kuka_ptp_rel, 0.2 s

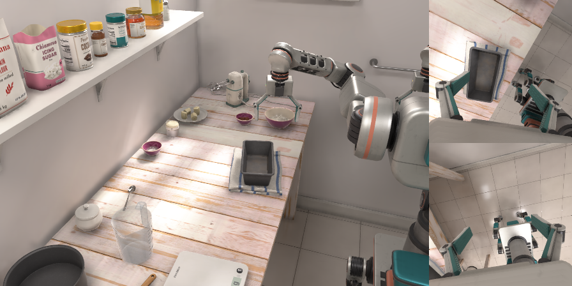R joints 122 0 -94 84 -101 107 -131, 489 74 996, 0 0 -100, 0 -100 0, 144. L joints 102 7 64 123 -51 -142 -64, 249 608 1008, 0 0 -100, 23 -97 0, 144. Torso joints 205. Camera -1096 384 1720, 80 29 -52, 34 -94 -1

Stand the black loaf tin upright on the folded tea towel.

END
